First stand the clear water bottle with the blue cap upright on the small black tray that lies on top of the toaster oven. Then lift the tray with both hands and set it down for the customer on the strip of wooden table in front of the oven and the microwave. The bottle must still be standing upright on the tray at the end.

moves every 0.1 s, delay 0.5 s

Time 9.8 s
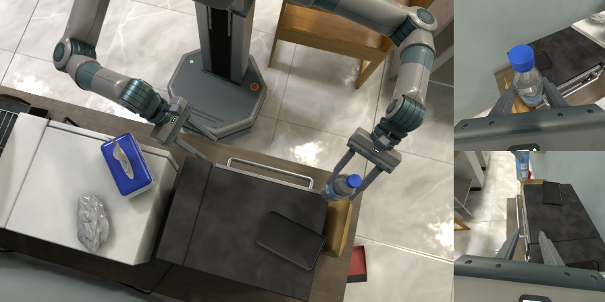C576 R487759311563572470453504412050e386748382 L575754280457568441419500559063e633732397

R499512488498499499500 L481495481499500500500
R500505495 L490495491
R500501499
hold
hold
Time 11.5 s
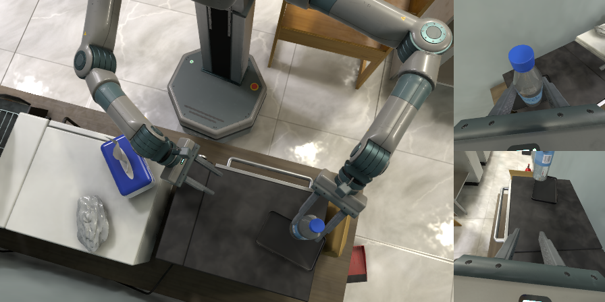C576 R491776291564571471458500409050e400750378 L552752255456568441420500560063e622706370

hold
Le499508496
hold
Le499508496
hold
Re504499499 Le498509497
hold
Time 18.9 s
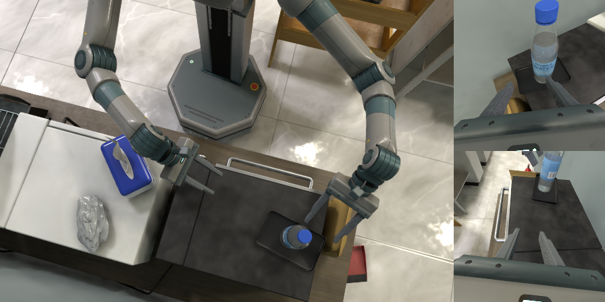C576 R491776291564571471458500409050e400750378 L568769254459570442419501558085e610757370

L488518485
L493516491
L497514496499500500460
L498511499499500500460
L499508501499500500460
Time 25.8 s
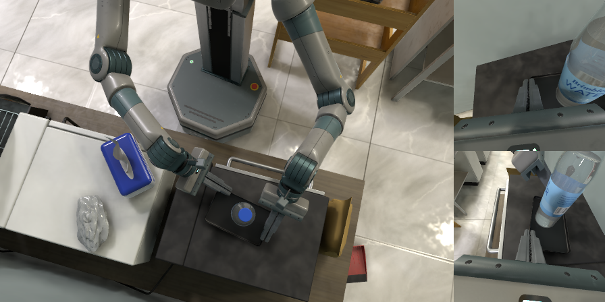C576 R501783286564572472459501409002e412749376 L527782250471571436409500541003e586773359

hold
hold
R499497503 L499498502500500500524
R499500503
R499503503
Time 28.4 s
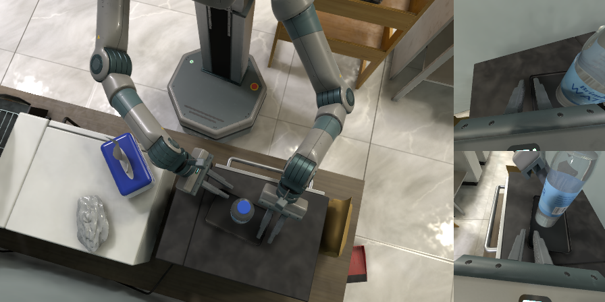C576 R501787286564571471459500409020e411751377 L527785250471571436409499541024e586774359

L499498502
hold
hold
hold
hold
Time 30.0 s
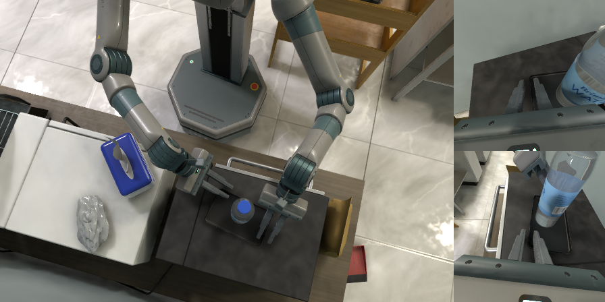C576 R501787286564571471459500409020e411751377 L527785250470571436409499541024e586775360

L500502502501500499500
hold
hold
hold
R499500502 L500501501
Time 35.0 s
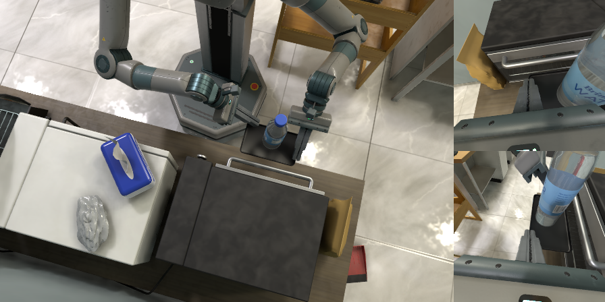C576 R525804348568571482474500403002e404779394 L557804316482570431403500526002e607790431

R502560486 L502560486
R501554488 L501554489
R500545491 L500546492
R500533495 L500534495
R499524498 L499525499
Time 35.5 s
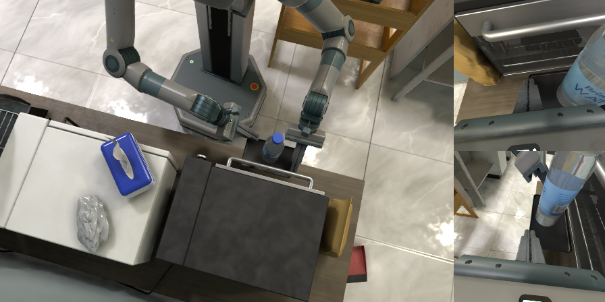C576 R527831341569570482475500403002e409786400 L559831310482571432403500526002e599797435

R499516500 L499517501
R499511501 L499511501
L499505501
hold
hold
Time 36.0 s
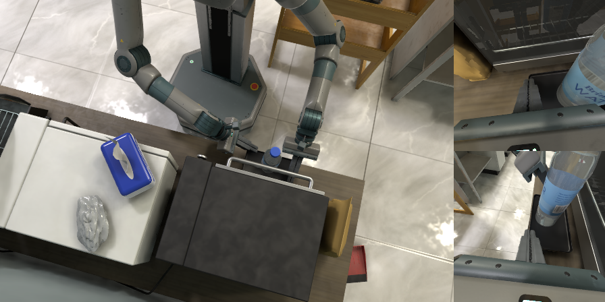C576 R528852336569570482474500403002e417790403 L560852304482571432403500526002e592801434

hold
hold
R499499501 L500499502
hold
R500500501500500500515 L499500502500500500515
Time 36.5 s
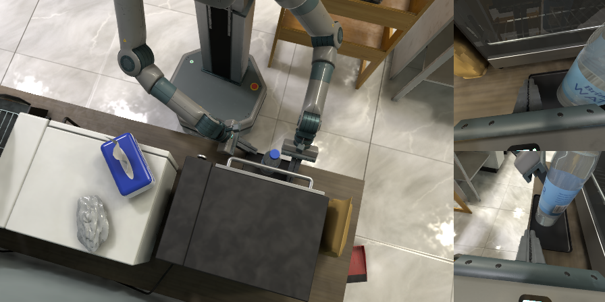C576 R528857336568571481474500403002e419791404 L560857304482570431403500526002e591802433

hold
L499500501
hold
R500499501 L500499501
R499496501 L500496502
R497491502 L501491504
R492481506 L505481508
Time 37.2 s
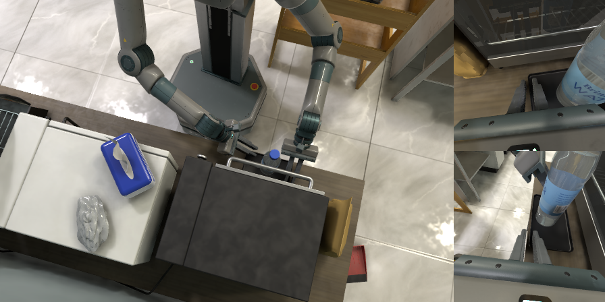C576 R528857336568571481474500403017e419791404 L560857304482570431403500526017e591802433

R487473512 L511473513
R480468521 L520467520
R474467529 L529466526
R473469532 L531468527e535469523
R476472530500500500540 L529472525500501500540e532470521
R482479523500500500540 L522479519500500500540e523476515
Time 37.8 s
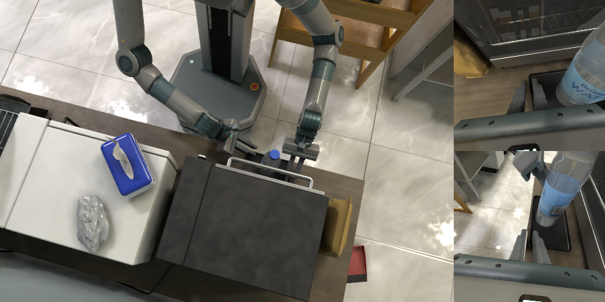C576 R527855336568571481474500403017e417791403 L560855305482571432403500526017e592802434

R487486516500500500540 L516486513500500500536e515484510
R492492509500499500514 L508492507e508491505
Le503496502
L501497502
hold
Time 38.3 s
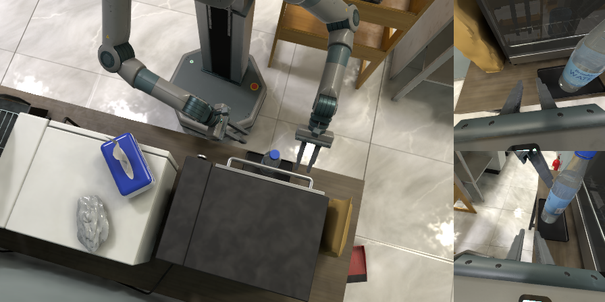C576 R517842347568571481473499404040e402791407 L572842315482571432403500526050e603792443

hold
hold
hold
hold
hold
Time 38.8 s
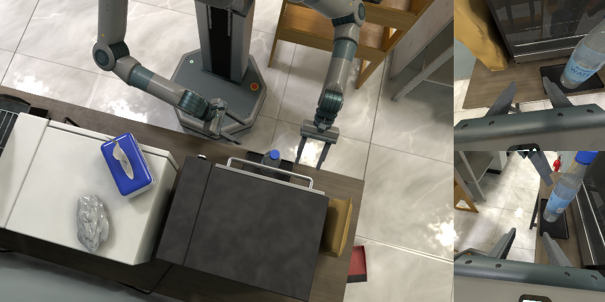C576 R514839350568571481474499403070e397791408 L575840317482571432403500526070e607788446

hold
R501499501
R501500501
hold
hold
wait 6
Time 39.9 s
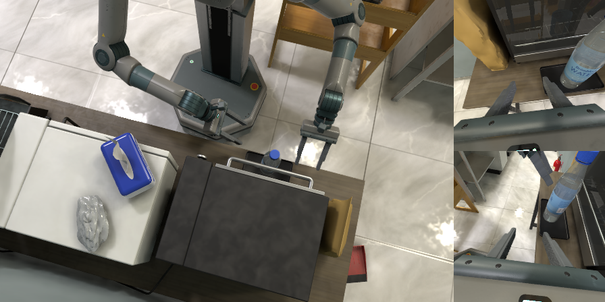C576 R515840350568571481474499403070e397791408 L575839317482571432403500526070e607788446

hold
hold
hold
hold
hold
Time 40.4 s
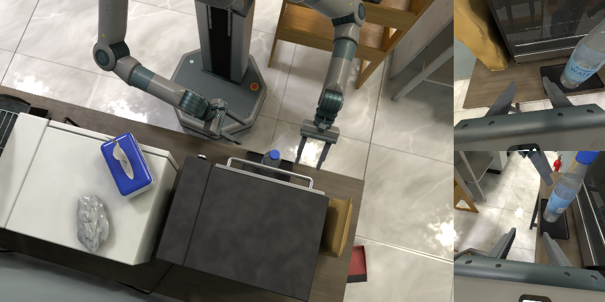C576 R515840350568571481474499403070e397791408 L575839317482571432403500526070e607788446

hold
hold
hold
hold
hold
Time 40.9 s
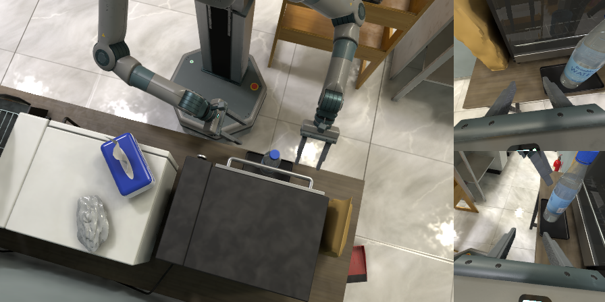C576 R515840350568571481474499403070e397791408 L575839317482571432403500526070e607788446

done
